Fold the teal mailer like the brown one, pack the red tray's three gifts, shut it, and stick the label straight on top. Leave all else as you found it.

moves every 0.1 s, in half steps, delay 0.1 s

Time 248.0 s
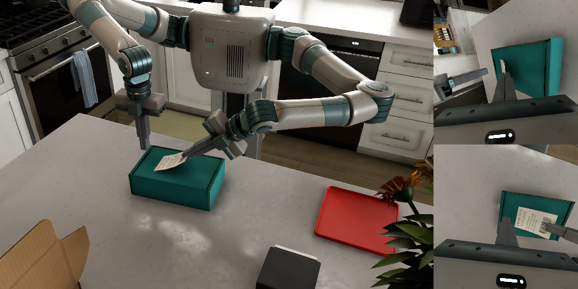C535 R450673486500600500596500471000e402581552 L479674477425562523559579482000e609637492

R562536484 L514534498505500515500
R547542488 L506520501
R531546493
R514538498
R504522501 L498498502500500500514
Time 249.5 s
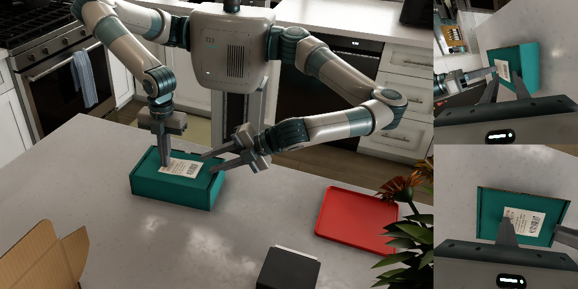C535 R463684482500600500596500471000e411587543 L495675472420556524553583483040e622643499

R535478492 L579428477492500473500
R557484487 L574428482492500475500
R553508489 L551446490495500481500
R533526493
R510528498 L504492499499502496500
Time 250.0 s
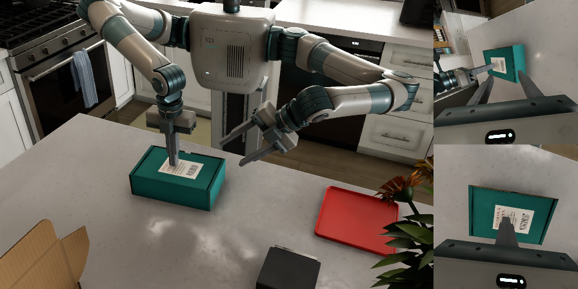C535 R471682480500600500596500471000e417587540 L512662467431570521567572480069e627630501

R500512500
R502494500 L496498503
R512480498
R535478490
R556484485
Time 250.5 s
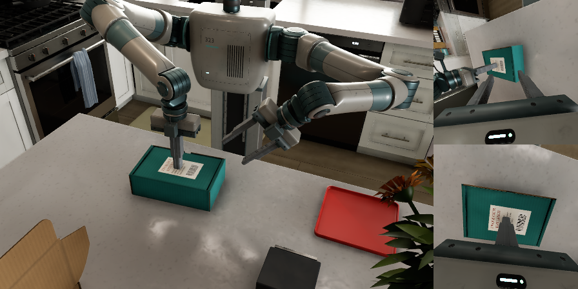C535 R473683479500600500596500471000e419588539 L512661467433571521568571479069e626630501

R553508487
R533526493e533520479
R510526498e514516488
R500512502
R497492505
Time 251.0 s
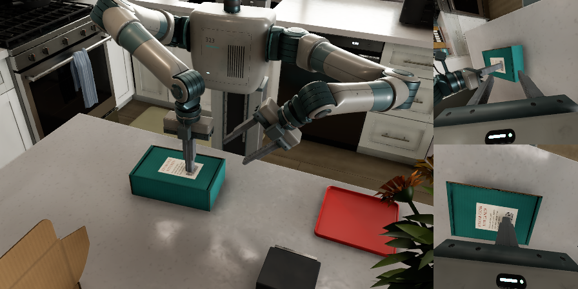C535 R481684476499600500596501471000e426589535 L513661467432571521568571479069e626629501

R491470506500500500510
R471444511500500500507
R450426518500500498523
R431424525
R422432529500500500537
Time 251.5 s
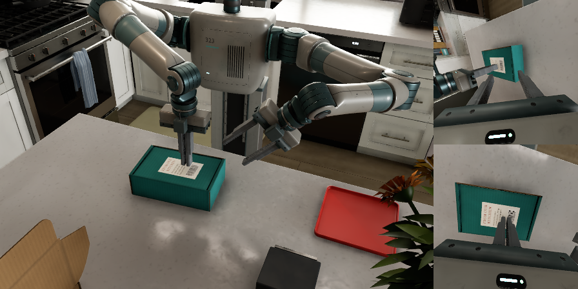C535 R478677477500600500596500471010e423585539 L513661467432571521568571479069e626630501

R417438527
R415444528500500500523
R413444528e443478548
R416448530 Le498496498
R441462522
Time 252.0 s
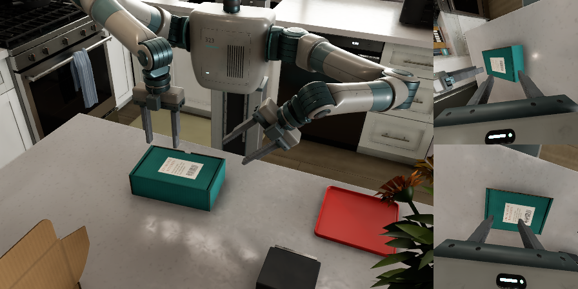C535 R460664482500600499596499471070e409578549 L512661467432571521568571479069e626630501

R468480513
R491496506502500502500
hold
hold
hold
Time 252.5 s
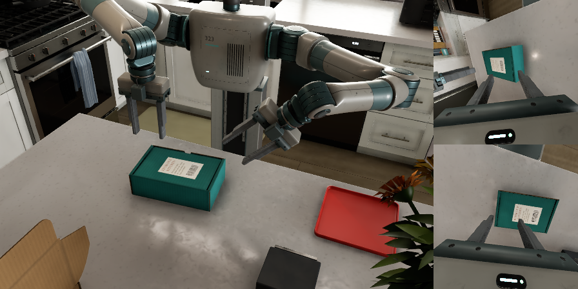C535 R453659485500600500596500471070e404575553 L512661467432571521568571479069e627629501

hold
L497496505
R497498505 L497496505
hold
L497498505
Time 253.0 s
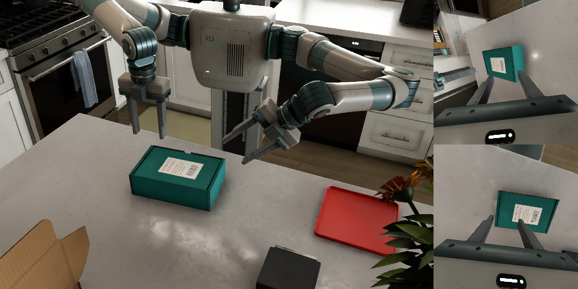C535 R453659485500600500596500470070e405575553 L512661467432571521568571479069e627629501

R498498502
hold
hold
hold
hold
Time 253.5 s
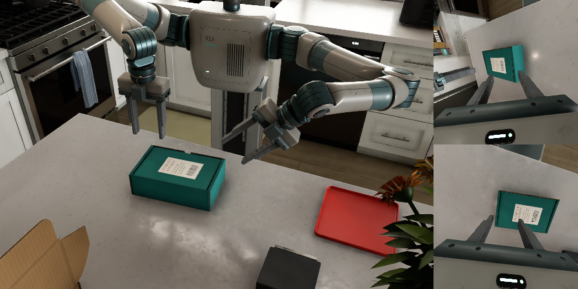C535 R453659485500600500596500470070e404575553 L512661467432571521568571479069e627629501

hold
hold
hold
hold
hold
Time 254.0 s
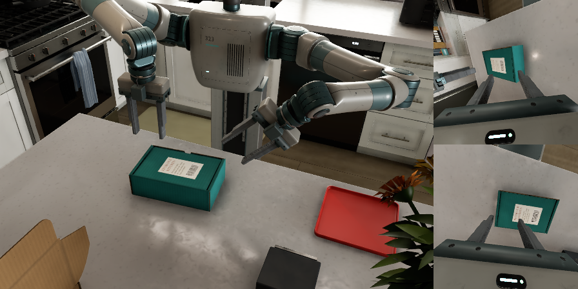C535 R453659485500600500596500470070e404575553 L512661467432571521568571479069e627629501

done
